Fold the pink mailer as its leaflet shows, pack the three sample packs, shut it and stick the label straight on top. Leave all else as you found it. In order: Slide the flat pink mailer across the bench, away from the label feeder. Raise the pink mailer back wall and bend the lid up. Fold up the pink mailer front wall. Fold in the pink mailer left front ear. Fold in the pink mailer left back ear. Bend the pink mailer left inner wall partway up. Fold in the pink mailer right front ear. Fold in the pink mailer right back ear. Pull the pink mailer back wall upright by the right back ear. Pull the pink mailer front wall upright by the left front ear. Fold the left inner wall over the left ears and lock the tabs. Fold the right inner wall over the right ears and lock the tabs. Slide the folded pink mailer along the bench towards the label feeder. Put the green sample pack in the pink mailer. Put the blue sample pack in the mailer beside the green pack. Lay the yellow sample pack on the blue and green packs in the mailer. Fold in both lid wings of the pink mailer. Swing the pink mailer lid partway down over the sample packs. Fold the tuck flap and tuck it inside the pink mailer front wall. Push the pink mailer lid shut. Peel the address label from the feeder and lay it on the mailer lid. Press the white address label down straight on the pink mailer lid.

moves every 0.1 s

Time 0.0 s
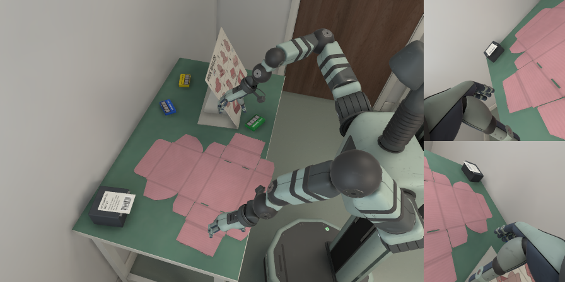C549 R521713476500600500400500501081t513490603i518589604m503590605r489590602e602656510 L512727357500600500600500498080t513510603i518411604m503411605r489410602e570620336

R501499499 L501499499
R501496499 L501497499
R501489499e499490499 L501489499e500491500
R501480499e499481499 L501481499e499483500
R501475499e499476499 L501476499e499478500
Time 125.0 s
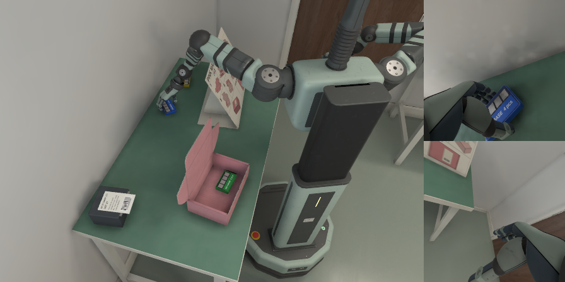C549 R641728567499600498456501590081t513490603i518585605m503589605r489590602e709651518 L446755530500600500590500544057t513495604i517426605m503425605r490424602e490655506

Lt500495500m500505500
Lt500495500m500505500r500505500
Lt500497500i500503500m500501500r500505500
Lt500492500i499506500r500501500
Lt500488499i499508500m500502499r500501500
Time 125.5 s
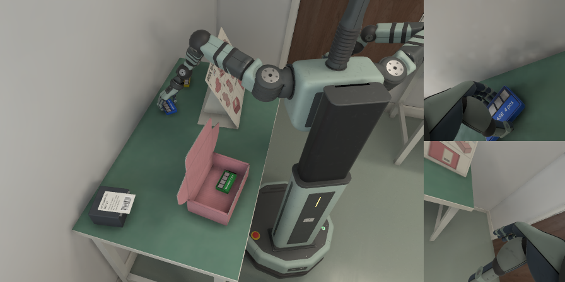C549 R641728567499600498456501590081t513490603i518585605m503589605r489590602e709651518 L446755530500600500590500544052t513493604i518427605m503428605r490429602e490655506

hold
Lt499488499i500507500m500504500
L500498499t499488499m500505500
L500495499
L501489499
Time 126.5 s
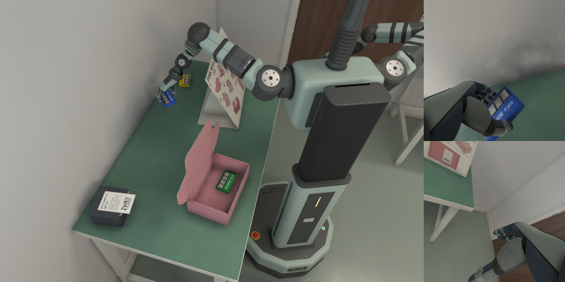C549 R641728567499600498456501590081t513490603i518585605m503589605r489590602e709651518 L446740530500600500590500544050t513491604i518428605m503428605r489428602e489645502

L501483499
hold
hold
hold
Re498494501
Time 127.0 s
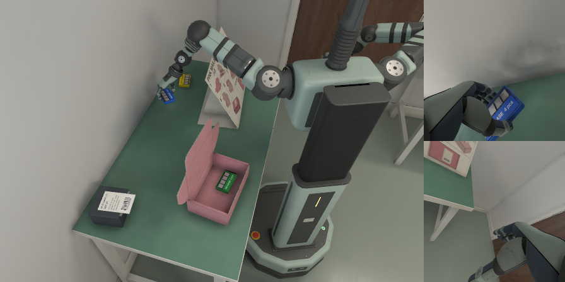C549 R641728567499600498456502590081t513490603i518585605m503589605r489590602e709651518 L446738530500600500590500544050t513491604i518428605m503428605r489428602e489643500

Re493485503
R500499499e489478504
Re486473504
Re483471504
Re481471504
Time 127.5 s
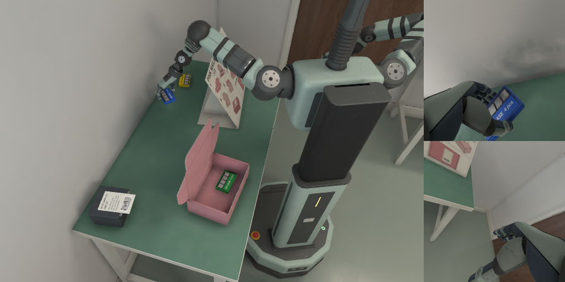C549 R641728567499600498456502590081t513490603i518585605m503589605r489590602e704640519 L446738530500600500590500544050t513491604i518428605m503428605r489428602e489643500

R501499499e478471505
Re474471505
Re471472505
Re467474506
R500499500501499500500e465476506
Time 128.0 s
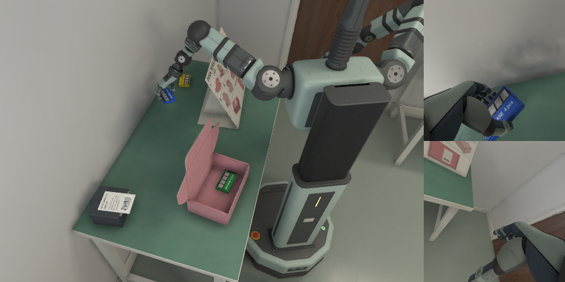C549 R641728567499600498456502590081t513490603i518585605m503589605r489590602e690624521 L446738530500600500590500544050t513491604i518428605m503428605r489428602e489643500

Re462479506
Re460482506
Re458485506
Re464490506 Lt498488499
hold
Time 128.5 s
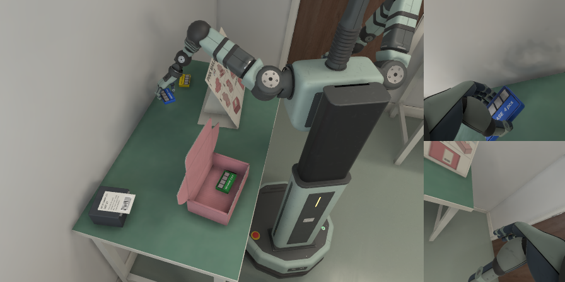C549 R641728567500600498455501589081t513490603i518585605m503589605r489590602e670615524 L446738530500600500590500544050t512491604i518428605m503428605r489428602e489643500

R501499499
hold
hold
R502498498 L502496499
R507487498500501500500 L507486501500505500500
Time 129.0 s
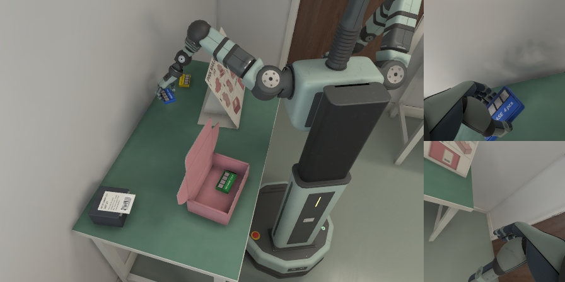C549 R641727567499600498456502590081t513490603i518585605m503589605r489590602e670615523 L446737530500600500590500543050t511492604i518428605m503428605r489428602e489642500

R516473497 L515473503500510500500
R526458496501502500500 L523460504500515501500t501488499
R532447496501503500500 L530451505500520501500e504467476
R535441497500503500500 L534446507500523500500
R536439498500503499500e496475449 L536445509500525500500
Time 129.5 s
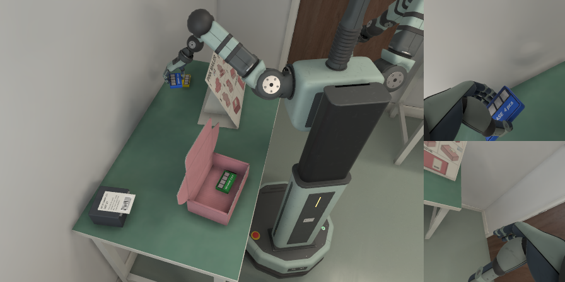C549 R655702566499600499459501591081t513490603i518585605m503589605r489590602e676602502 L460714534500600500599500511051t512492604i518428605m503428605r489428602e491627489

R533445498500503499500e464477466 L536448509500526500500
R528453498500503499500e446483485 L535453509499525500500
R522459499e452490494 L536455510499526499500
R518466499500501500500e470496497 L539455511500528499500
R515477498e484499499 L543459511500529500500e494500475
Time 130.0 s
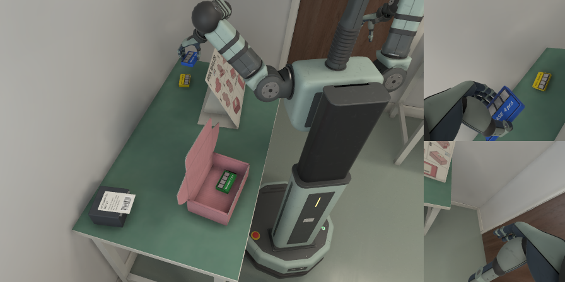C549 R668680565500600499463501593081t513490603i518585605m503589605r489590602e657594492 L479690540500600500593500462051t512492604i518428605m503428605r489428602e497613473

R509489498 L544466509500529500500e481516484
L541477509500528500500e482518492
L538487510500528500500e490510496
L540494511500529500500e495506499
L544495512500531499500
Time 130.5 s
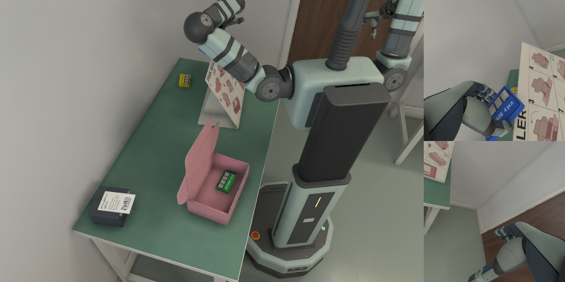C549 R669679565500600499463501593081t513490603i518585605m503589605r489590602e656594492 L501681546500600500561500421051t512492604i518428605m503428605r489428602e490619468

L546495511500532499500
L548495511500533500500e494509509
L546496512500532500500e492515516
L544497512500531499500e493515519
L541497511500529499500e497510517
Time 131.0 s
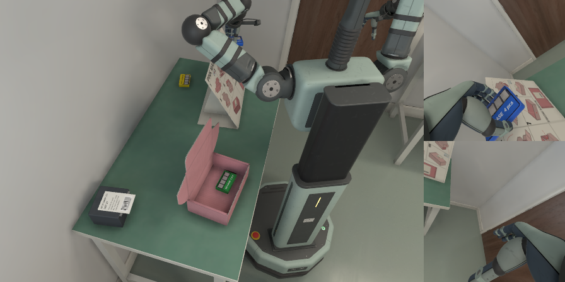C549 R669679565500600499463501593081t513490603i518585605m503589605r489590602e656594492 L525679552500600500507500400051t512492604i518428605m503428605r489428602e488624474

L536497509500526500500e501504515
L530498506500521500500
R501499498 L524498504500516500500
L515499503500511499500
L507499501
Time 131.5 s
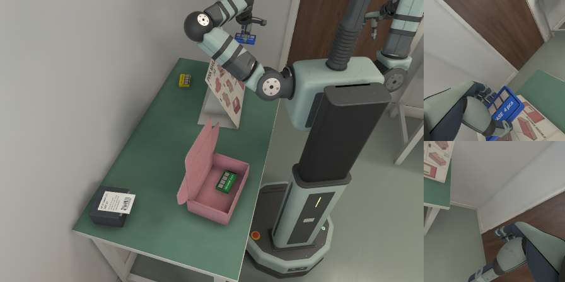C549 R669679565500600499463501593081t513490603i518585605m503589605r489590602e655594491 L537679556500600499476499403051t512492604i518428605m503428605r489428602e489624479

hold
hold
hold
B499499502
B497498509
B494495519
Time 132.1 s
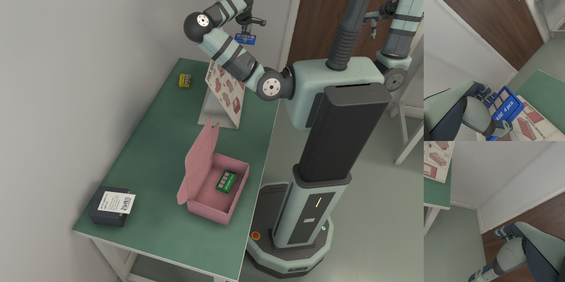C549 R668679566500600499462501593081t513490603i518585605m503589605r489590602e655594491 L537679555501600499477499403051t512492604i518428605m503428605r489428602e489624478

B492493530
B489490540
L501498498501500501500 B486487549
B483485558
Lt502488499 B482483565
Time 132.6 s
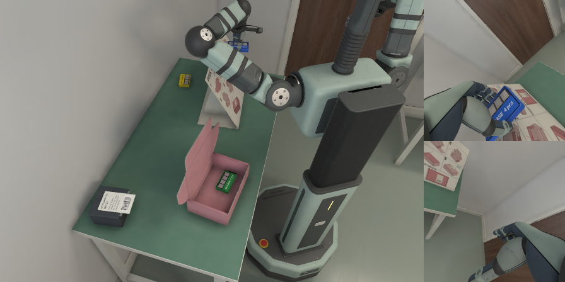C549 R656679569500600499448501586081t513490603i518585605m503589605r489590602e655594494 L527679538500600500493500400051t512492604i518428605m503428605r489428602e492624454

L502499499500500500500 B480481571
B479480575
B478479579
Lt499487499 B477478582
B477478582
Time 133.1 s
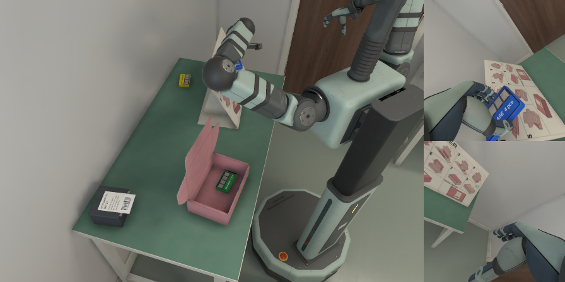C549 R633679570500600499427501568081t513490603i518585605m503589605r489590602e653594498 L518679505500600500521500402050t514492605i518428605m503428605r489428602e508624415

B478479581
B478479580
B479480578
B480481573
B481482567
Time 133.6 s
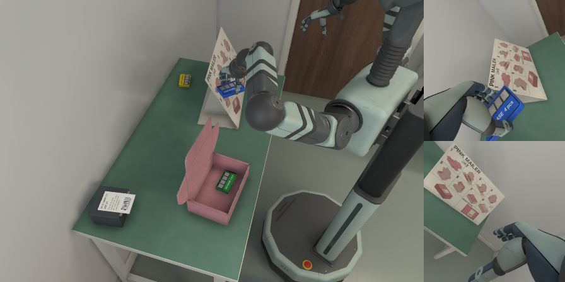C549 R610679565500600499410501544081t513490603i518585605m503589605r489590602e649594501 L519679469500600500548500412050t513492605i518428605m503428605r489428602e534624380

B483484560
L501499500 B485486553
B487489544
B490491535
B493494525
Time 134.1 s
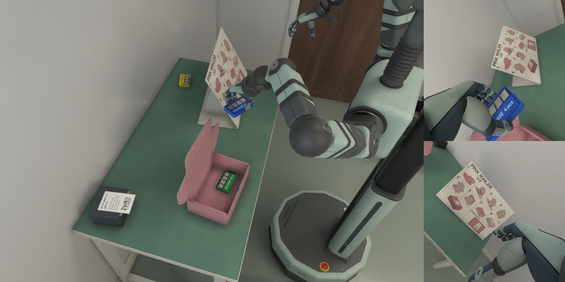C549 R597679558501600499404501527081t513490603i518585605m503589605r489590602e647594502 L524679447500600500563500422050t513492605i518428605m503428605r489428602e556624363

B496497514
B499499506
B503499507
B506498516
B510497528
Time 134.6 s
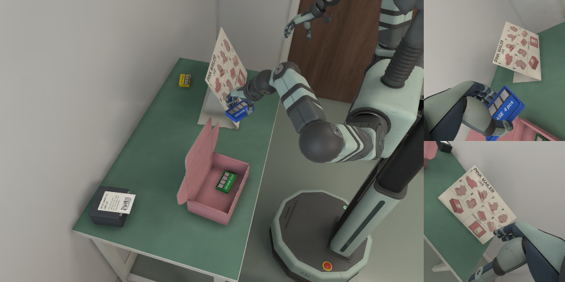C549 R592679556500600499403501523081t513490603i518585605m503589605r489590602e644594503 L524679442500600500567500425050t513492605i518428605m503428605r489428602e559624359

B514497538
B518496547
Lt498488499 B521495555
B523494563
B526494570
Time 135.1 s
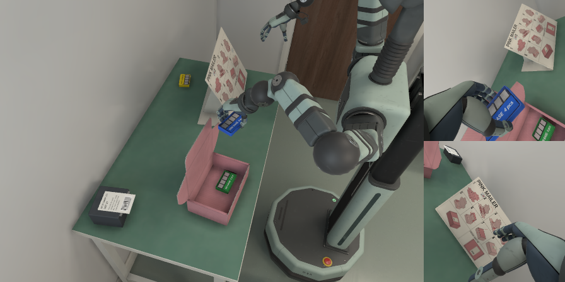C549 R563679551501600499400501505081t513490603i518585605m503589605r489590602e624594508 L517679426500600500579500438050t512492604i518429605m503428605r489428602e567624351

B528494575
B530494578
B531494581
B531494582
Lt501488499m501504499 B531494583
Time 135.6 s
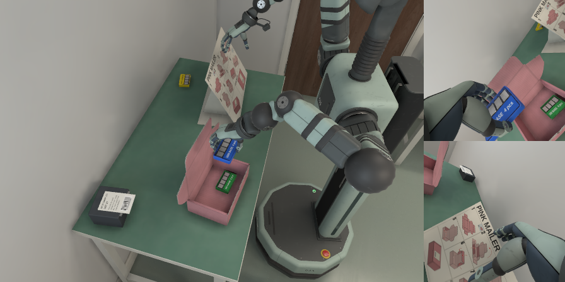C549 R521679531501600500403501476081t513490603i518585605m503589605r489590602e592594507 L512679399500600500593500464050t512492604i518429605m503428605r489428602e581624340

B531494582
B530494579
B528494575
B526494570
B524495564
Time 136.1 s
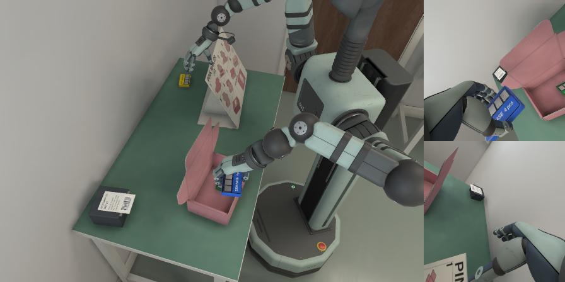C549 R486679500501600500414501450081t513490603i518585605m503589605r489590602e561594497 L515679371500600500600500491051t512492604i518429605m504428605r489428602e598624334

R502499501500501501500 B521495557
B518496548
B514496539
B511497530
B507498520
